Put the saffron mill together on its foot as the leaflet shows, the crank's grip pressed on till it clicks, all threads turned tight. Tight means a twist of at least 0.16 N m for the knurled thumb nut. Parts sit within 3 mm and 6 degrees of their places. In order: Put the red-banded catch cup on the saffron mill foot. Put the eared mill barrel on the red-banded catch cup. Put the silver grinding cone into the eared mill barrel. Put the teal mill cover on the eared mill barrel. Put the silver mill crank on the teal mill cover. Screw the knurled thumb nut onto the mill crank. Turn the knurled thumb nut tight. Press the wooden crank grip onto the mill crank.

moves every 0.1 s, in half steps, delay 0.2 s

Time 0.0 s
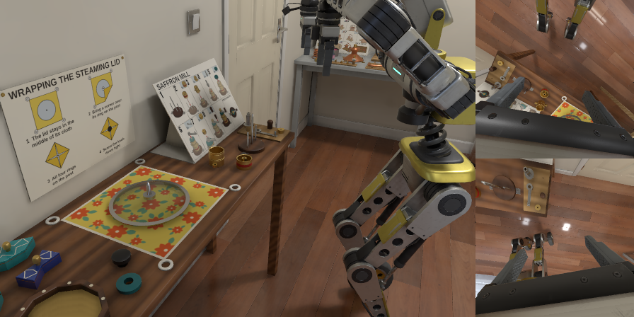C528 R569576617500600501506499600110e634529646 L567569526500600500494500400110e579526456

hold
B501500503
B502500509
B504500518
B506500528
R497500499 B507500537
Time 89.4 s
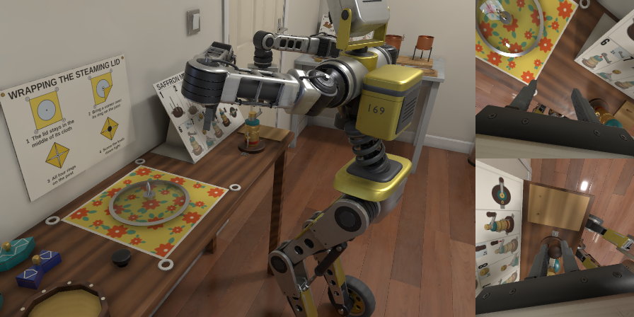C528 R526616591500600500600500497024e588574627 L482610517483598502513500599066e486554444

hold
R498504490496500501500
R498506479494502502500
R499506481
R498504490498500501500
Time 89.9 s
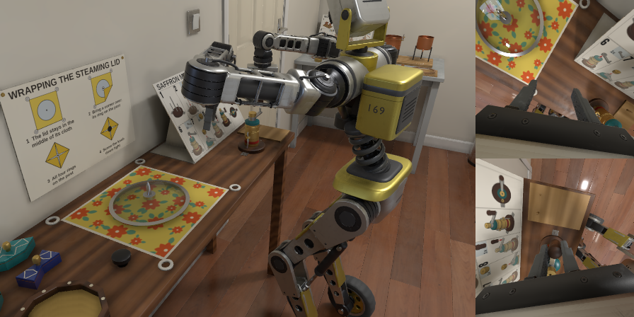C528 R526616590499600499600501497024e588574627 L482610517483598502513500599066e486554444

R499508496
R499512498
R499516498
R499518498
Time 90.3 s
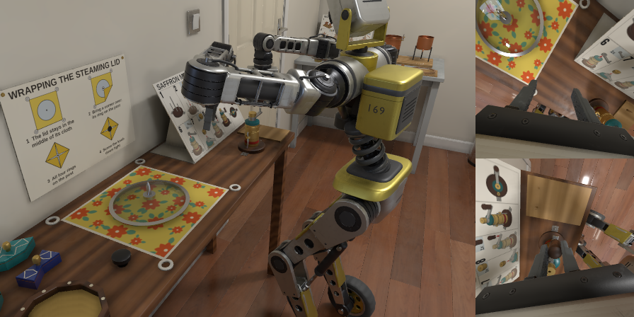C528 R526617588498600497600501496024e587575626 L482610517483598502513500599066e486554444

R500520500
R500518500
R500510500
hold
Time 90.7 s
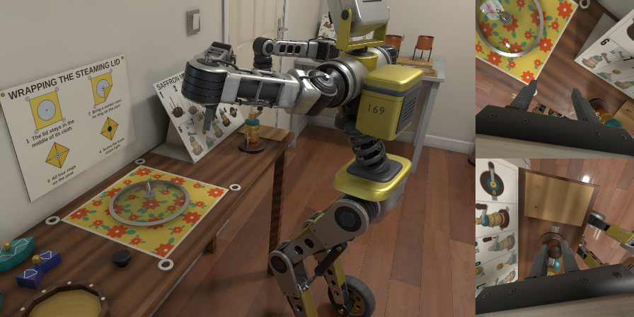C528 R526621587499600497600501496024e587577626 L482610517483598502513500599066e486554444

hold
R500504500
R500508500
R500512500
R500518500
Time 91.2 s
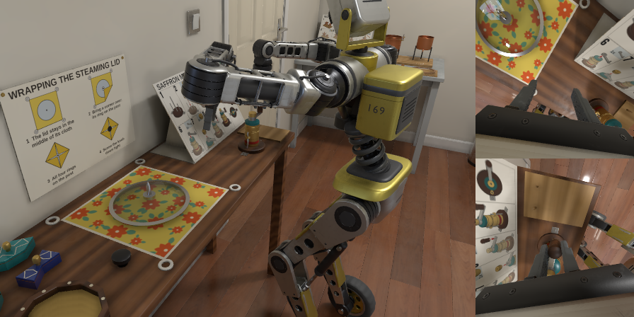C528 R526623587498600497600502496024e587578626 L482610517483598502513500599066e486554444

R500520500500500500500
R500522500
R499522498
R499520498
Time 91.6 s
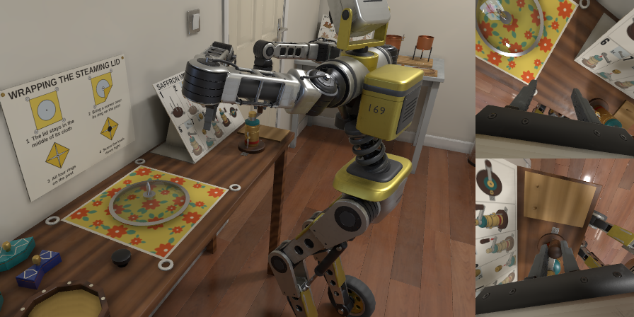C528 R526623587498600497600502496024e588578626 L482610517482598502513500599066e486554444

R499514498
R499508498
R499500498
R500492500
R500488500
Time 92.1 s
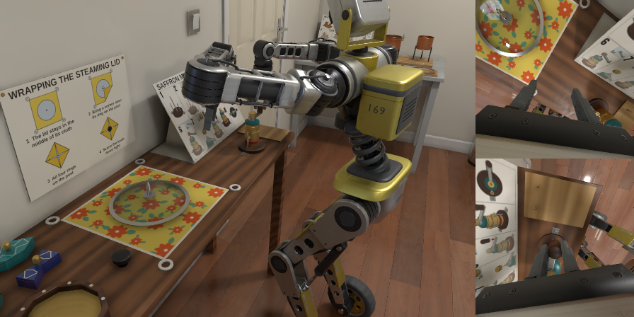C528 R526623588498600498600502496024e587578626 L482610517483598502513500599066e486554444

R500488500
R500492500
hold
hold
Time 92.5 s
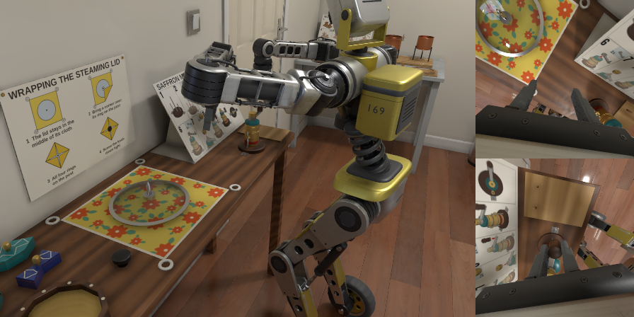C528 R526622587499600497600501496024e587578626 L482610517483598502513500599066e486554444

R500498500
R500502500
R499504498
R499506498
hold
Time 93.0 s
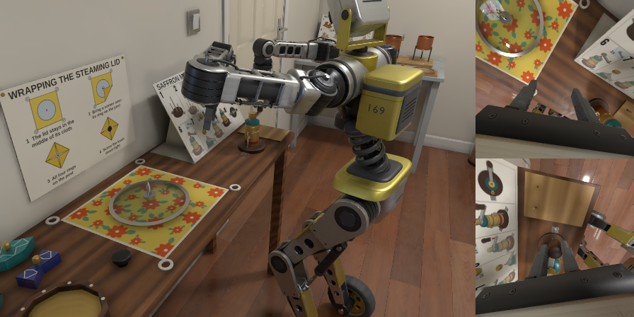C528 R526622587498600497600502496024e587578626 L482610517483598502513500599066e486554444

hold
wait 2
R502502499500500500516
hold
hold
